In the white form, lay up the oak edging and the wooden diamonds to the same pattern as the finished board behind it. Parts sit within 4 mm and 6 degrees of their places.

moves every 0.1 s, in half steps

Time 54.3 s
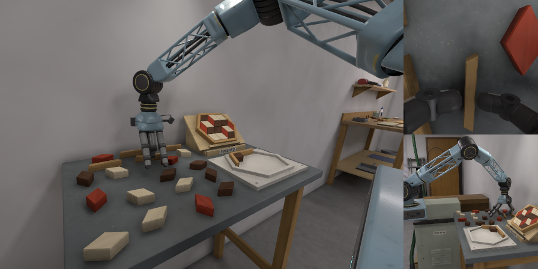C514 R450563424500600500547500412016t500478658i530620661m500517660r470622659e542431390

Rt500504500m500495500
Rt500504500m500495500
Rt500504500m500495500
Rt500504500m500495500
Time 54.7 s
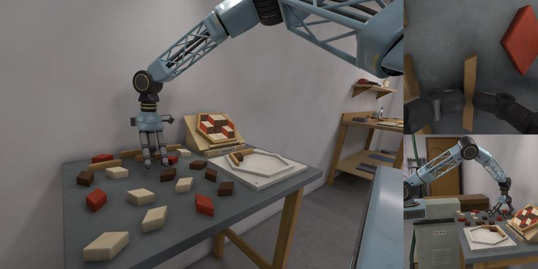C514 R450563424500600500547500412006t500482658i530622660m500512660r470625657e542431390

Rt500501499m500497498r500499501
Rt500502498i500499500m500494496r500496503
Rt500503497i500494504m500493495r500492507
R500500500t500505497i500492506m500492496r500492506
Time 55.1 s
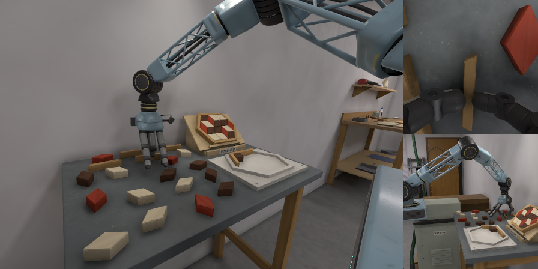C514 R450563424500600500547500412006t500482658i530617664m500511660r470621660e542431390

R500492500i500494505r500492506
R500482498i500497502r500492506
R502464499r500492505
R506450499502504500500i500499501r500492505
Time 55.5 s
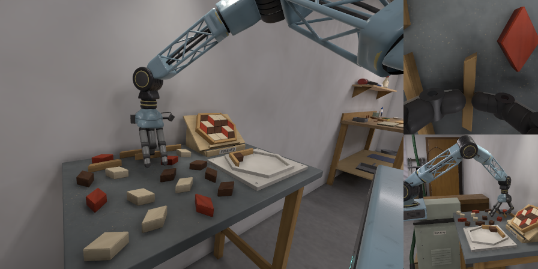C514 R450559424500600500547500412006t500482658i530609670m500511660r470611668e543429389

R521448497500522500500i500496502r500492505
R539456491500542500500r500492505
R557472487500554502500r500492504
R568484481500560502500i500495502
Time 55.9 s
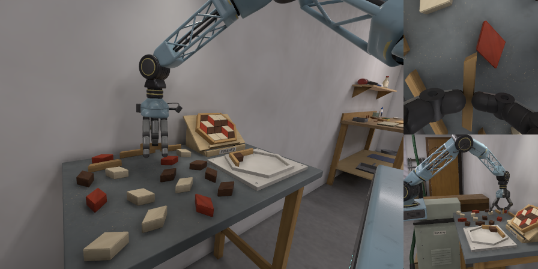C514 R456550423500600501527501404006t500482658i530605672m500511660r470602673e548418382

R576494483498564500500i500494503
R576498483498564500500i500494503r500496502
R578500482498564500500i500494503
R578500482498564500500
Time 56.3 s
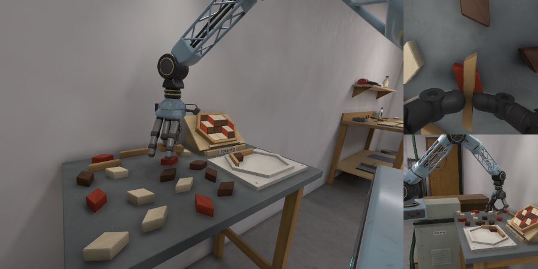C514 R475549419499600500473500404006t500482658i530598675m500511660r470596676e555407374

R576500483500562500500
R576500483500562498500
R576498481498564500500
R576498481498564500500
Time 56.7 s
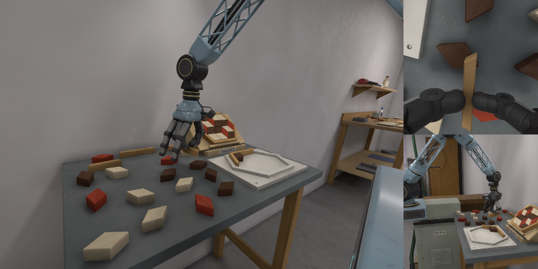C514 R489549415500600501435500424006t500482658i530596676m500511660r470595677e559399365

R578500484498562500500
R576500483500562500500
R577500488500564500500
R577498490498564500500
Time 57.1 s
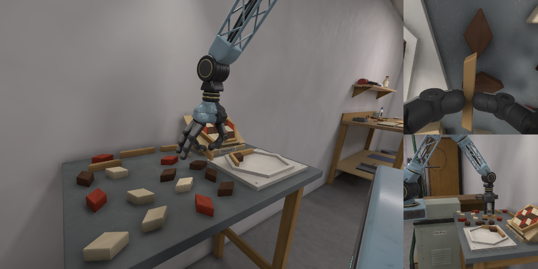C514 R508549411499600501405500469006t500482658i530596676m500511660r470595677e562392357

R578500494499562498500
R579500496499562498500
R578500500500562500500
R578500508500562500500
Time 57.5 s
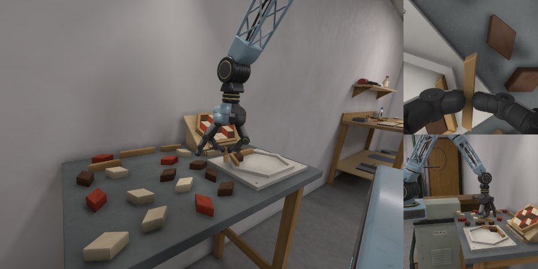C514 R523549410500600500401500511006t500482658i530596676m500511660r470595677e566388351

R576500516500564500500
R573500524500564500500
R571500529500562498500
R567500539500562498500
